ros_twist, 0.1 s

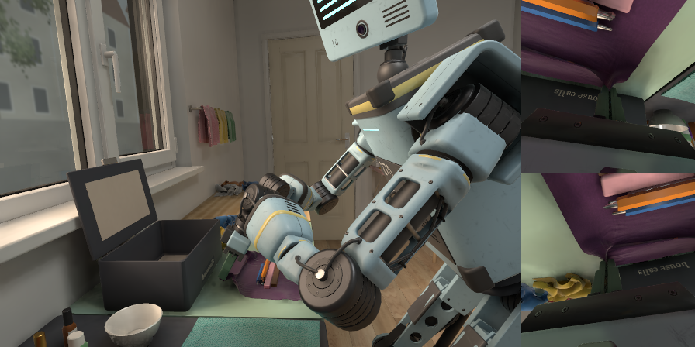R 517 -89 42, 50 0 -87, -1 100 0, 2. L 532 80 44, 50 0 -87, 1 100 0, 2. Base. Camera 332 792 389, 13 -98 -14, -99 -13 -5

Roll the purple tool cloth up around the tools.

right_twist: {linear: {x: 0.027, y: 0.003, z: -0.030}, angular: {x: 0.03, y: 0.11, z: 0.02}}
right_gripper: {position: 0.001}
left_twist: {linear: {x: 0.034, y: 0.003, z: -0.031}, angular: {x: -0.01, y: 0.11, z: 0.00}}
left_gripper: {position: 0.000}
cmd_vel: {linear: {x: 0.000, y: 0.000}, angular: {z: 0.00}}
